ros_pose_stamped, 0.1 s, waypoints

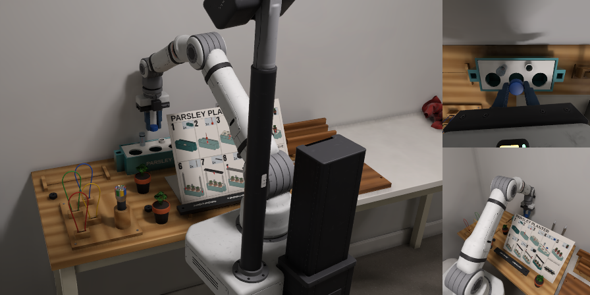R 714 15 153, 1 0 -100, -9 -100 0, 31. Base. Camera -875 784 984, 74 -50 -46, -55 -84 3
pose: {position: {x: 0.7142, y: 0.0154, z: 0.1527}, orientation: {x: -0.999, y: 0.045, z: -0.002, w: 0.002}}
gripper: {position: 0.0306}
base: {forward: 0.0000, left: 0.0000, turn_left: 0.000}

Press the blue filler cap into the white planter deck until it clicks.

pose: {position: {x: 0.7304, y: -0.0246, z: 0.1292}, orientation: {x: -0.996, y: 0.088, z: -0.002, w: 0.001}}
gripper: {position: 0.0002}
